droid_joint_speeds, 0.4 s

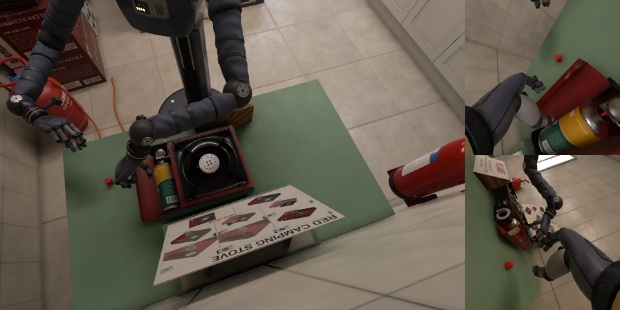R joints 28 38 -25 84 119 -57 -108, 589 -157 139, 54 56 -63, -16 80 57, 42, tips 15 18 124, 23 75 125, 6 75 126, -10 41 66, -21 39 60. L joints 59 25 -60 83 50 -65 -18, 645 81 109, 25 25 -94, -50 86 9, 60, tips 15 -9 124, 24 -85 126, 6 -85 125, -10 -40 66, -21 -39 60. Torso joints 714. Base. Camera 806 435 902, -37 -8 -92, -23 97 1

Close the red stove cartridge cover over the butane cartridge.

[0.00, 0.00, 0.00, 0.00, 0.00, 0.00, 0.00, 0.56, 0.000, 0.000, 0.000, 0.000, 0.000, 0.000, 0.000, 0.000, 0.000, 0.000, 0.000, 0.000, 0.000, 0.000, 0.000, -0.01, 0.03, 0.01, 0.03, 0.01, 0.00, 0.00, 0.37, 0.000, 0.000, 0.000, 0.000, 0.000, 0.000, 0.000, 0.000, 0.000, 0.000, 0.000, 0.000, 0.000, 0.000, 0.000, 0.000, 0.000, 0.000, 0.000]
